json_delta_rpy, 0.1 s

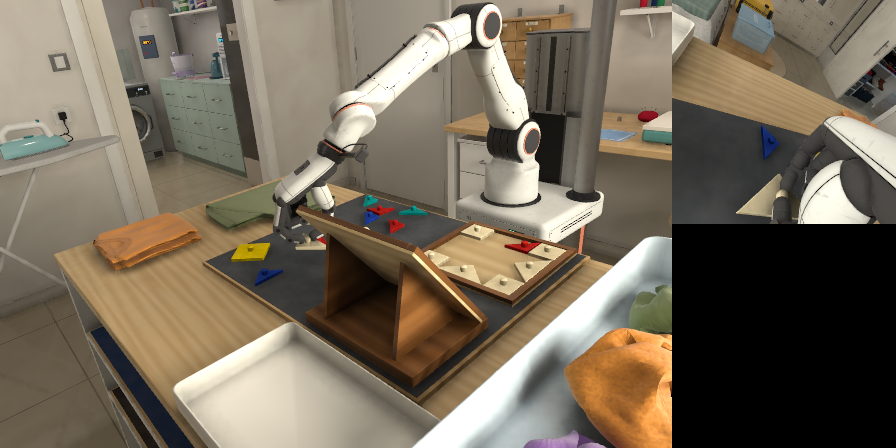R 754 -48 55, 0 0 -100, 91 -42 0, 1, tips 25 49 154, 26 80 156, 10 63 94, -14 59 84, -31 58 77. Base. Camera 1251 775 510, -53 -75 -40, -79 61 -10

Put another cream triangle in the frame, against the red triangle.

{"arm": {"position": {"x": -17.5, "y": 14.4, "z": 0.2}, "rotation": {"roll": -0.1, "pitch": 0.1, "yaw": 0.2}}}
